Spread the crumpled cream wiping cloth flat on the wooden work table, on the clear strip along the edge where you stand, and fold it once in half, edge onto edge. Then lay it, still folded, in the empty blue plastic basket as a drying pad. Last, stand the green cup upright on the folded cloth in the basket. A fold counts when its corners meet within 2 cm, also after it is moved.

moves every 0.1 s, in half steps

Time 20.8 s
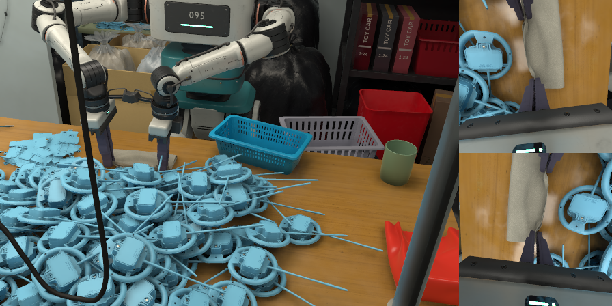C531 R422687541508600503486504401006e373602598 L459687536493600506515495599003e530601563

R500510511
R499510507
hold
hold
R497506500503500500510
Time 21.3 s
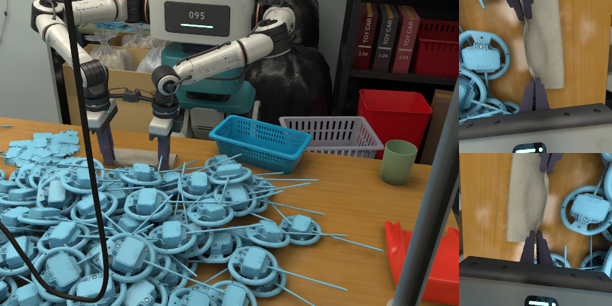C531 R422687542508600503486504401006e373602599 L459687537493600506515495599003e530601563

R497502494503500500520
R497492492
R498480490500500500528
R498476490
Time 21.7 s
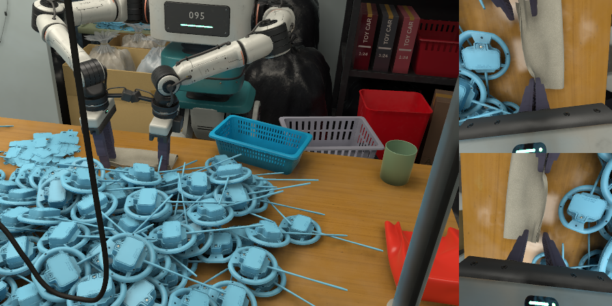C531 R421685541508600505486506401038e374602598 L459687537494600506515495599003e530601563

R498482493
R498502496
R500520497
R500530500
